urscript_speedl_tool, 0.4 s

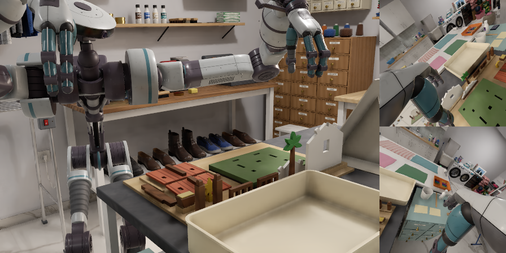R -243 75 702, 0 100 0, 26 0 -97, 119, tips 21 -14 152, 30 130 154, 6 130 155. L 314 101 1037, 0 100 0, -29 0 96, 87, tips 22 -4 153, 30 -111 155, 6 -111 154. Camera 396, -1 24 97, 100 3 0

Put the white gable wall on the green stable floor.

speedl(in_tool([0.000, 0.000, 0.000, 0.00, 0.00, 0.00]), a=5) # right
rq_move(0) # right
set_thumb([0.000, 0.000, 0.000]) # right
set_index([0.000, 0.000, 0.000]) # right
set_middle([0.000, 0.000, 0.000]) # right
speedl(in_tool([-0.012, -0.044, 0.048, 0.02, 0.01, -0.17]), a=5) # left
rq_move(140) # left
set_thumb([0.000, -0.033, 0.000]) # left
set_index([0.000, 0.035, 0.000]) # left
set_middle([0.000, 0.037, 0.000]) # left
